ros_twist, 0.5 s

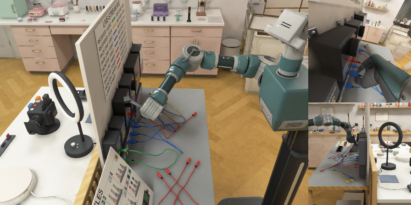R 654 -77 181, 42 -15 -89, -23 -97 6, 7, tips 15 31 125, 15 61 126, 6 45 63, -10 43 56, -22 42 51. Base. Camera 576 896 972, 0 -81 -58, -100 3 -3

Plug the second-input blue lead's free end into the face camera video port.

twist: {linear: {x: 0.014, y: -0.003, z: 0.001}, angular: {x: 0.00, y: 0.00, z: 0.00}}
gripper: {position: 0.000}
thumb: {thumb_x: -0.001, thumb_y: 0.003, thumb_z: 0.000}
index: {index_x: 0.000, index_y: -0.003, index_z: -0.002}
middle: {middle_x: 0.000, middle_y: 0.000, middle_z: 0.000}
ring: {ring_x: 0.000, ring_y: 0.000, ring_z: 0.000}
little: {little_x: 0.000, little_y: 0.000, little_z: 0.000}
cmd_vel: {linear: {x: 0.000, y: 0.000}, angular: {z: 0.000}}
